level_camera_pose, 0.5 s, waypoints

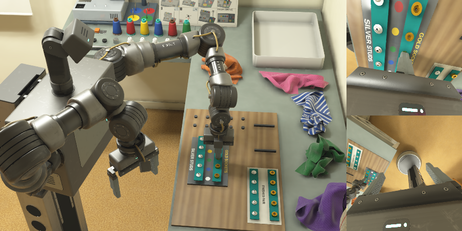R -125 996 877, 1 100 0, -77 0 -64, 110. L 132 1402 1359, 1 100 0, 99 -1 -11, 0. Base. Camera 1452, -2 66 75, 100 3 0
R469749469501600500423500436110 L533850590501600500599499489000 B500500500

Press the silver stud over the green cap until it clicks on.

R469749470500600500423500436110 L521849591500600500600500490000 B500500499
